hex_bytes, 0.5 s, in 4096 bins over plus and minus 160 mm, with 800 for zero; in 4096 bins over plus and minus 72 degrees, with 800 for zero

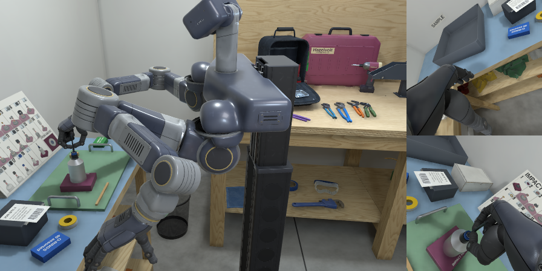R -461 537 1041, -3 99 -14, -88 -9 -47, 0, tips 18 36 106, 19 53 108, 7 45 62, -10 42 56, -22 42 51. L -160 517 505, 0 100 0, 100 0 9, 96, tips 15 12 123, 21 -106 124, 4 -106 125, -13 -107 122, -28 -104 102. Base. Camera 699, 0 42 91, 100 -1 0

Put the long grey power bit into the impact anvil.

7F07F8864800800800FFF800800800800800800800800800800800800800800800800800800800800800000800800800800800800800800800800800800800800800800800800
